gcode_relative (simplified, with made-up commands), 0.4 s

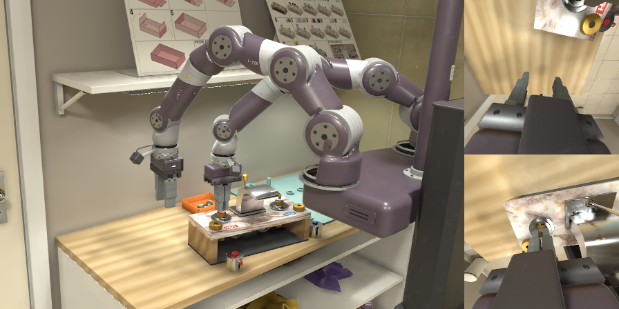R 422 184 139, 0 0 -100, -16 -99 0, 8. L 485 330 171, -1 0 -100, -98 18 1, 50. Base. Camera -564 1046 686, 71 -64 -29, -66 -75 4

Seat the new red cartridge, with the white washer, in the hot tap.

T1 G91 G1 X0.0 Y0.2 Z-0.5 A0.0 B0.0 C0.0 S22.6
